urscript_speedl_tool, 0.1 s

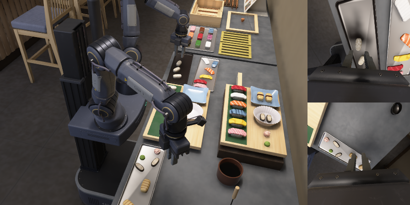R 76 722 563, 1 100 0, 43 0 -90, 16. L 166 821 1399, 0 100 0, 86 0 -51, 32. Base. Camera 1753, 1 65 76, 100 -2 0

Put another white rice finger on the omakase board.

speedl(in_tool([0.000, 0.000, 0.000, 0.00, 0.00, 0.00]), a=5) # right
rq_move(219) # right
speedl(in_tool([0.000, 0.000, 0.000, 0.00, 0.00, 0.00]), a=5) # left
rq_move(181) # left
set_base([0.000, 0.000, 0.00])
